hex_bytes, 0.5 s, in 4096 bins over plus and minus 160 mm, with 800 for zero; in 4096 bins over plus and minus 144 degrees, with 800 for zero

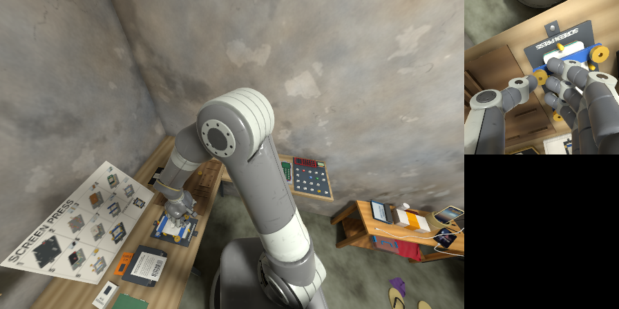R -225 747 283, -3 100 -3, -63 -4 -78, 11, tips 0 -18 176, 30 16 178, 0 16 178, -30 16 178. Base. Camera 830, 0 74 67, 100 0 0

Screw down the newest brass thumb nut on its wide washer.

80B7F580780081E490FE680083F8058007AA8098007B88018007BF801800800800
